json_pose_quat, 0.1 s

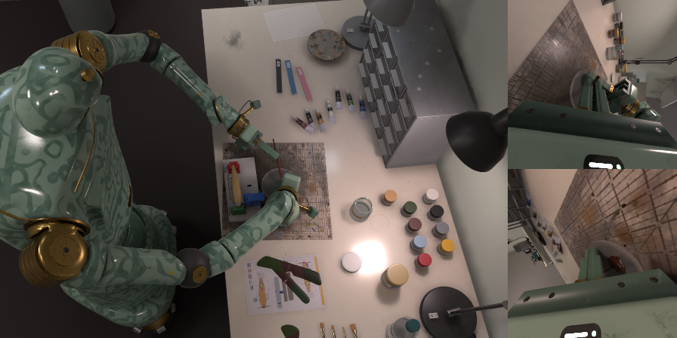R 612 80 17, 27 69 -67, -24 -62 -74, 0. L 557 142 68, 76 -49 -43, 11 -56 82, 4. Base. Camera 422 -522 1354, 5 43 -90, 100 -6 3
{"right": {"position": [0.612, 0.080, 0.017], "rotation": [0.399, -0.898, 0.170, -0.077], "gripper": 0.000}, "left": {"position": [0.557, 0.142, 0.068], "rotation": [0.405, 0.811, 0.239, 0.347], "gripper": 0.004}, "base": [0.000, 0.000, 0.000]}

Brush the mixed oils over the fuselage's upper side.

{"right": {"position": [0.611, 0.079, 0.009], "rotation": [0.392, -0.901, 0.170, -0.074]}, "left": {"position": [0.540, 0.142, 0.067], "rotation": [0.401, 0.814, 0.239, 0.345], "gripper": 0.000}}
